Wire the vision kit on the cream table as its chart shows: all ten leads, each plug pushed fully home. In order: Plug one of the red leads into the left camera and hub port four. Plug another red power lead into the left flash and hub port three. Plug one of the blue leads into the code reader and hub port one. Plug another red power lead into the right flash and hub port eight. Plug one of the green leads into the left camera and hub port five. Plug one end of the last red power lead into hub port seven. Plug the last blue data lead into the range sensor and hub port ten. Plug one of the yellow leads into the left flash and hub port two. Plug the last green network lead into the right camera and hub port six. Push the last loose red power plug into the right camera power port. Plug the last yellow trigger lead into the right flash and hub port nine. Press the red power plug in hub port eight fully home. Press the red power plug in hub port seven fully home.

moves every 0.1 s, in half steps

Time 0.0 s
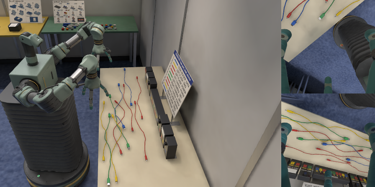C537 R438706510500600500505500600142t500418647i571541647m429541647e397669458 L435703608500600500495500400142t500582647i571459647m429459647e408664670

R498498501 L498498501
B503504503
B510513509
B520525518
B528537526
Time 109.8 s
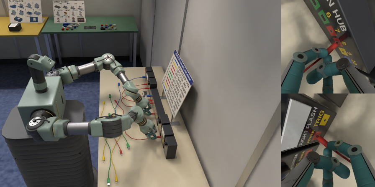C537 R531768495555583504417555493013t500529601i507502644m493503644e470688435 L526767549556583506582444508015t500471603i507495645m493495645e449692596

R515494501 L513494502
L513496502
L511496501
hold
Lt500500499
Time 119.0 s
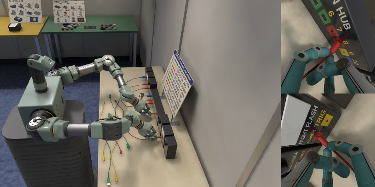C537 R532769495567573508427568492014t500529602i508502643m492502644e470690433 L525770549568573507573432508014t500472601i508499643m492499644e449696597

Ri483495490m517494489
hold
R502496499t500500499
Rt500499498
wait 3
R502490499 L500498500
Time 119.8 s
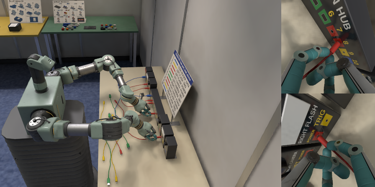C537 R532769495568573508427568492013t500528600i508501644m493501643e470690433 L525770549568573507573432508014t500472601i508499643m492499644e449696597

R502486499 L499502498
hold
R506488498 L502500499
R512490498 L509494501
R518488498 L516492503
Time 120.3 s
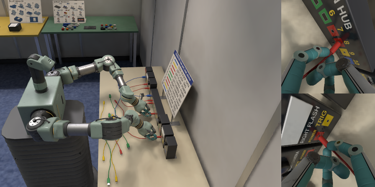C537 R532768495567573508427568492013t500528600i508502644m493502643e470689433 L525770549568573507573432508014t500472601i508499643m492499644e449696597

R523486501 L520490504
R528488502 L525490505
R532490500 L527492506
R534492502i483492489 L529492505
R534492502t500500501i486493491 L530492507
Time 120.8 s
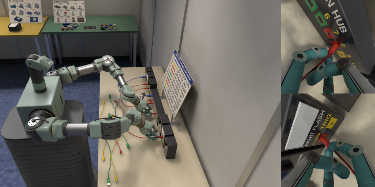C537 R534767495567574508427567492015t500528600i508506644m493506644e470690434 L527769549568573507573432508015t500472601i508496644m492496644e449697596

R534490500 L529490505
R532490500t500501502m513491491 L527488506t500500502e505496490
Lt500501500m515508491e505496490
Lt500500499i486509491
L523494505
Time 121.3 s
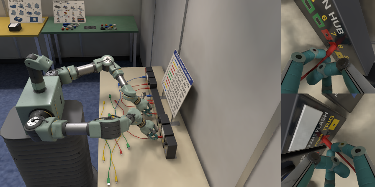C537 R535766495566574508426567492021t500529603i508511645m492511645e470690435 L528768549567574507573432508018t500472601i508491644m492491645e450696595

hold
Lt500500501
R521498500 L516498505
R512502498 L509500503
R504504499 L501504502
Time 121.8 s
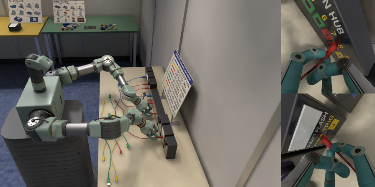C537 R535766495567574508426567492020t500529602i508510645m492510645e470690434 L528769549567574507573432508018t500472601i508491644m492492644e450696595

R497508497 L494506500
R495506497 L492504501
hold
Rm513493492 L498498501t500500499
Rt500499499m514495492
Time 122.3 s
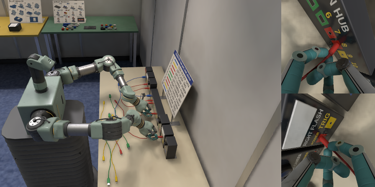C537 R533768495567573508427568492015t500529603i508504644m492504644e470690433 L527770549568573507573432508014t500472601i508497643m493497644e450696596

Rt500499498i487493492 Li486505492m515505491
Rm514495492 Lm515506491
Ri487492492 Lt500500501i502498498m498499498
Ri487492491 Lt500500502i508495499m492495499
Li508494499m492494499
Li508494499m492494499
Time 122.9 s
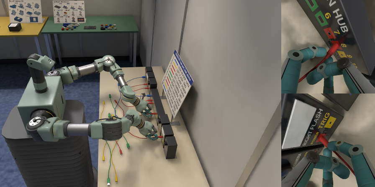C537 R533768495568573508427568492014t500528601i508503644m492503644e470690433 L528770549568573507572431508022t500472602i513494642m487494642e450696596

Li503497502m496497502
Lt500500498i499500503m500499503
Li495502503m504502503
Li496502502m503501502
Li498501502m502501502
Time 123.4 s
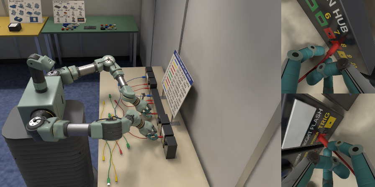C537 R533768495568573508427568492014t500528601i508503644m492503644e470690433 L528770549568573507572431508025t500472601i515492645m485492645e449696596

Lt500500501m501500501
hold
Lt500500502
hold
hold
Rt500501502i509505499m491505499
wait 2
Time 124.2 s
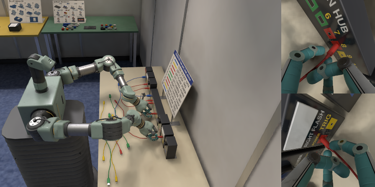C537 R534768495568573508428568492023t500528602i514506642m487506642e470690433 L528770549568573507572431508023t500472603i514492646m487492646e449696596

Rt500500499i506504502m494504502
Ri500501503m499501503
Ri498500503m502500503
Ri497499502m503499502
Rm503499501
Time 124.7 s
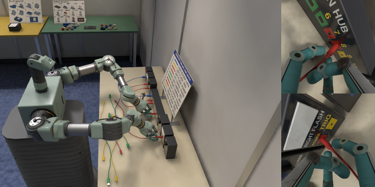C537 R534768495568573508428569492025t500528601i515508646m485508646e470690433 L528770549568573507572431508023t500472603i514492646m487492646e449696596

Rt500500501i498500501
Rm501500501
Rt500500501
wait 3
R489480497 L487480498
R478462497e492466496 L476462497500498500500
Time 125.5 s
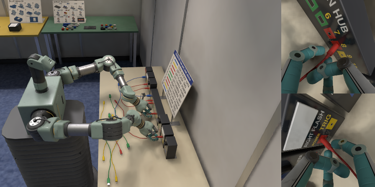C537 R534768495568573508428569492024t500528602i513508647m487508647e470690433 L527770549568573507572431508023t500472603i514492646m487492646e449696596

R461440489500504500500e488452489 L458440495500492500500
R445432480500512500500e484440488 L441430494500484500500
R433438461500526500500e482444485 L430436493500474500500
R425452444500536500500e483446493 L424448493500464500500
R424468432498546501500 L424464493501456502500
